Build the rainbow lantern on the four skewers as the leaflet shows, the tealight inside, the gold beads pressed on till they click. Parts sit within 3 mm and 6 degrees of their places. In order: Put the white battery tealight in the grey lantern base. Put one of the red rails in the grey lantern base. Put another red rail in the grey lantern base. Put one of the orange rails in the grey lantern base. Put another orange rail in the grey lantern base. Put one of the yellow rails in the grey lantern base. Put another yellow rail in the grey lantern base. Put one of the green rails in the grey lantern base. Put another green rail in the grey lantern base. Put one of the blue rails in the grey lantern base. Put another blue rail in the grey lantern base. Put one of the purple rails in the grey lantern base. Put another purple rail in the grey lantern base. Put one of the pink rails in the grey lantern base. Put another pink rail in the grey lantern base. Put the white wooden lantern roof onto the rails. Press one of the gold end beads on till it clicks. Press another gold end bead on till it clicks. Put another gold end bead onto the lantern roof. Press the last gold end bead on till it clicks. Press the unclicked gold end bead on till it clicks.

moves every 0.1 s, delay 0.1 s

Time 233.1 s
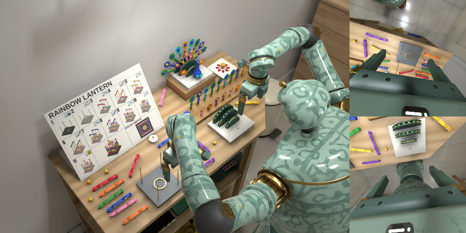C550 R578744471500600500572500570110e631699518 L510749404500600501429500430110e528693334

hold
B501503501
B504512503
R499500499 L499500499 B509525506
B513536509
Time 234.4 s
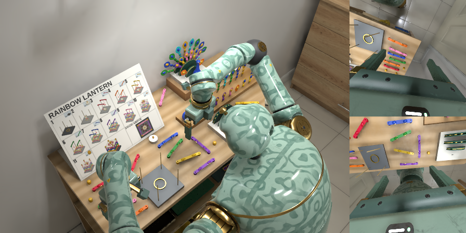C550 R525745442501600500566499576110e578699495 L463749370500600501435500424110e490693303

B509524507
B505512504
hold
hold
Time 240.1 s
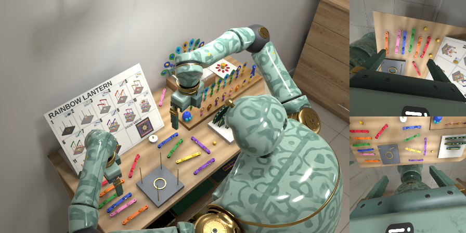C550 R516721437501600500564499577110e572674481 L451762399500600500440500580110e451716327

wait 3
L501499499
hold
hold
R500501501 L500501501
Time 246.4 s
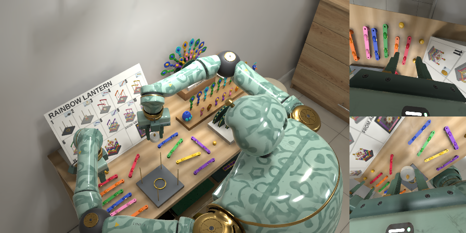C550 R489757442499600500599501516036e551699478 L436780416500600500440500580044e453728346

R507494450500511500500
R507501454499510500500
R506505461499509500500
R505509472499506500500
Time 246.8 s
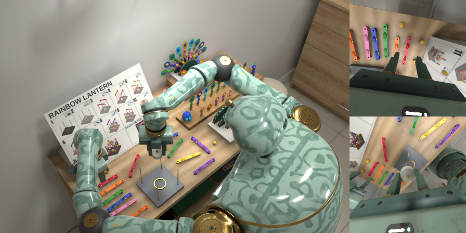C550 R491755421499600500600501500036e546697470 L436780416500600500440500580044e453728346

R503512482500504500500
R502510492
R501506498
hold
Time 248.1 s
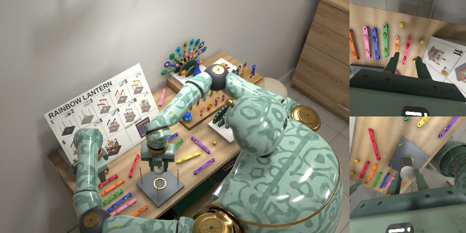C550 R492769415500600500600500495036e541704467 L436780416500600500440500580044e453728346

R500546500e497532501
R500543500
R500530500
R500514499
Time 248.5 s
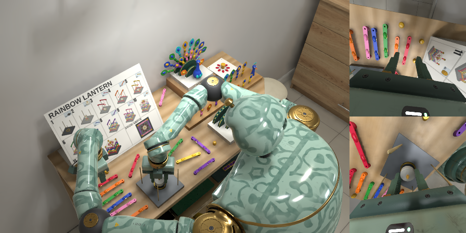C550 R492788415500600500600500495036e540717466 L436781416500600500440500580044e453728346

R501504499
hold
hold
hold
L502518499500500500475
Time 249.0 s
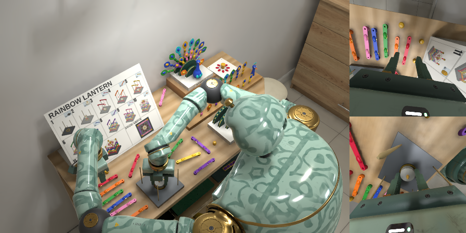C550 R492791415500600500600500495036e540719466 L436780416500600500440500580044e453728346

L503535498
R500500500 L502534498
L501524499
L501514499
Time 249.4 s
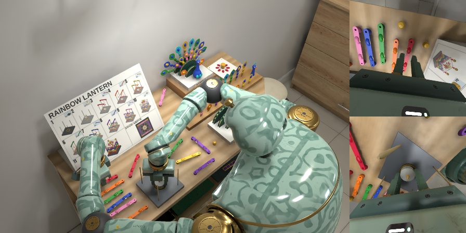C550 R492791415500600500600500495036e540719466 L437792416501600500440501580019e454734345

L501507500
hold
hold
R501500500500500500511 L500499500500500501481
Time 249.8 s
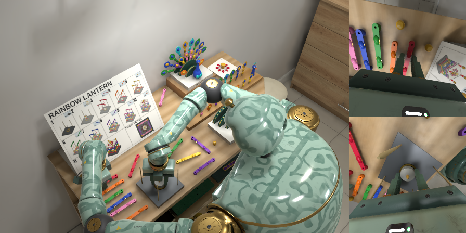C550 R492791415500600500600500495036e540719466 L437796415501600500440501580019e454736346

hold
L501500499500500500500
R500499499
hold
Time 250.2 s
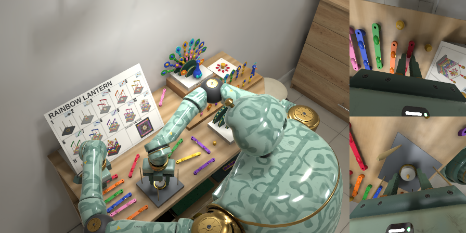C550 R492791415500600500600500495047e540720466 L437796415500600500440500580011e454736345

hold
hold
R501486500
R501471500 L501497500
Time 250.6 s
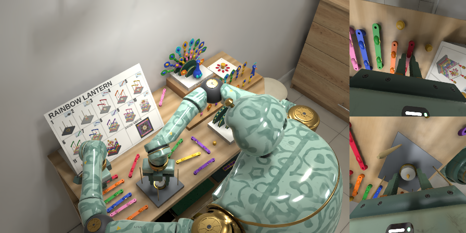C550 R492790415500600500600500495047e540719466 L437796415500600500440500580011e454736345

R501460500 L501485500
R502454502 L503470500
R508452508500502500500 L513461502500499500500
R515456514500503500500 L525458503
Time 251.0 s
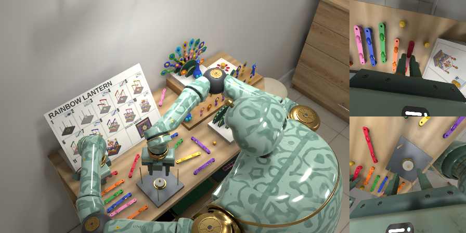C550 R493772416499600500600501495047e541709467 L438787416500600500440500580011e453733345

R522464523500503500500 L533460504499498500500
R527473530500504499500 L538462505499498499500
R531487534500505499500e531496532 L540463506500498499500
R533501537500506499500 L541464506500498499500
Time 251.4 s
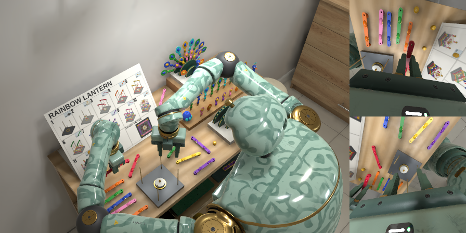C550 R503757427499600500599501489047e550699477 L453770418500600500438500578011e452722345

R533510537500506500500 L542466506499498499500
R532515537500506500500 L543471506499498500500
R532517537500506499500 L542482505500498500500
R531516535501505499500 L539495504500498499500
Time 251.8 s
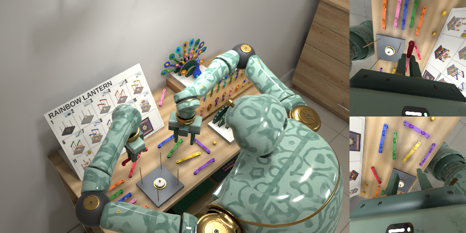C550 R517762443499600500598501480047e567701491 L471757420499600500435500576011e453710350

R525512527501504499500 L529505504
R517509518500503499500 L518511503500499499500
R509505509 L509510501
L503506500
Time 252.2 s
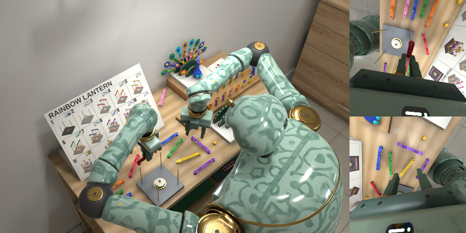C550 R527767453500600499597500475047e581705499 L482759422500600500433500575011e455709355

hold
L500500499
hold
hold
L500502499
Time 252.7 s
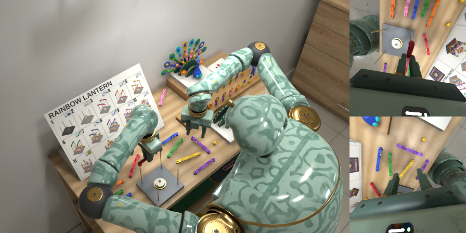C550 R527767453500600500597500475047e582705499 L482760422501600500433501575011e455710355

L499504498
L500508499
L501510499
L501507499
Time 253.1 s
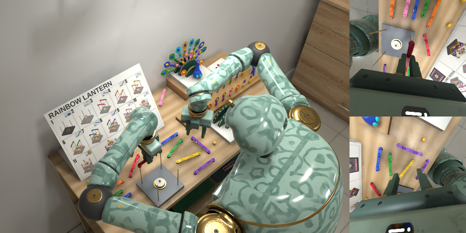C550 R527767453500600500597500475047e582705499 L482763422501600500433501575011e455711354

L500502500
hold
hold
L500508499
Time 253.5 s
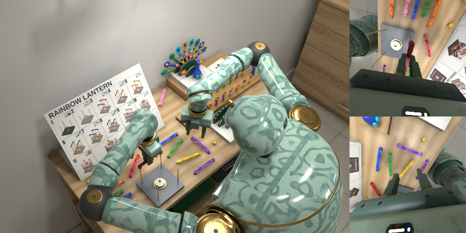C550 R527767453500600500597500475047e582705499 L482764422501600500433501575011e454713355

L500519499
L501532500
L501541500
L500545500
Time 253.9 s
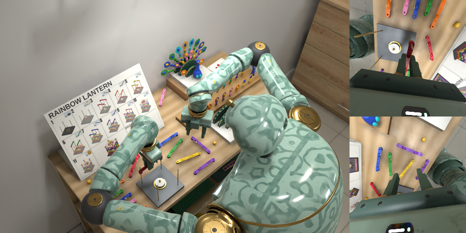C550 R527767453500600500597500475047e582705499 L482775422501600499433501575011e454718355

L500544499
L501530499
L501514500501500501511
L501505500
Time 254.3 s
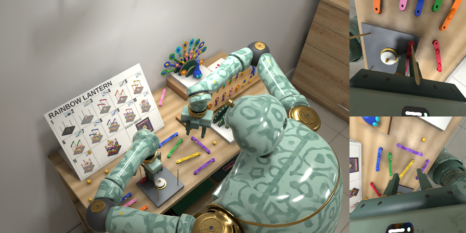C550 R527767453500600500597500475047e582705499 L482792422500600500433500575013e455731354

L500501499500500500500
L500499499
hold
hold
hold
